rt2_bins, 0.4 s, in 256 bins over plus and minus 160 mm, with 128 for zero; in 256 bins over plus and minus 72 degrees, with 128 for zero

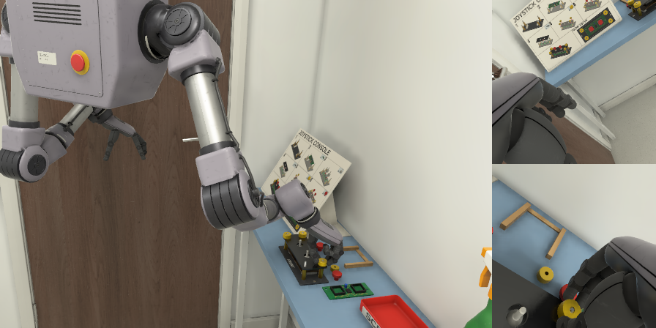R 284 -506 864, -1 0 -100, 55 -84 0, 17, tips 16 31 124, 22 63 125, 5 63 125, -11 40 62, -27 38 56. L 320 189 1018, 0 -1 -100, -70 72 0, 96, tips 15 12 123, 26 -105 124, 5 -106 125, -16 -106 122, -40 -102 103. Base. Camera -721 -684 1484, 87 37 -34, 41 -91 6

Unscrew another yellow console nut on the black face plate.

0 127 129 128 129 128 204 250 128 128 128 128 128 128 128 128 128 128 129 125 128 129 127 128 128 128 128 128 128 0 128 128 128 128 128 128 128 128 128 128 128 128 128 128 128 128 128 128
